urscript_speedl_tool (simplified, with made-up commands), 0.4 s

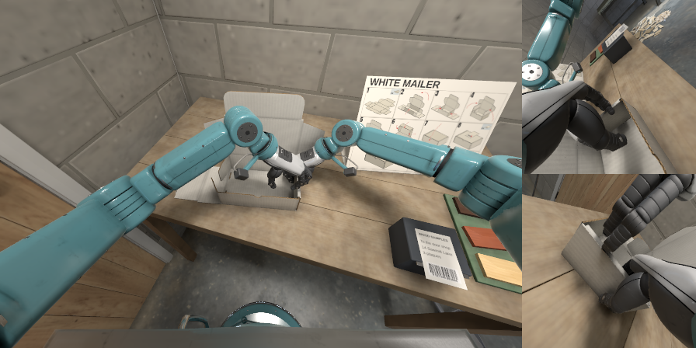R 118 501 374, 0 100 8, -100 0 -1, 3, tips 15 40 123, 18 58 125, 5 57 124. L 70 427 300, 1 100 5, -100 1 3, 52, tips 15 -13 125, 20 -67 124, 5 -92 127. Base. Head 0 52. Camera 520, 0 78 62, 100 0 0

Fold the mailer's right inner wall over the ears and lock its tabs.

right: speedl(in_tool([0.000, 0.000, 0.000, 0.00, 0.00, 0.00]), a=5)
right: rq_move(255)
right: set_thumb([0.000, 0.000, 0.000])
right: set_index([0.000, 0.000, 0.000])
right: set_middle([0.000, 0.000, 0.000])
left: speedl(in_tool([-0.021, 0.102, -0.068, 0.03, 0.10, -0.37]), a=5)
left: rq_move(90)
left: set_thumb([0.000, 0.014, -0.001])
left: set_index([0.003, -0.072, 0.013])
left: set_middle([-0.003, 0.042, -0.001])
set_base([0.000, 0.000, 0.000])
set_head([0.00, 0.00])
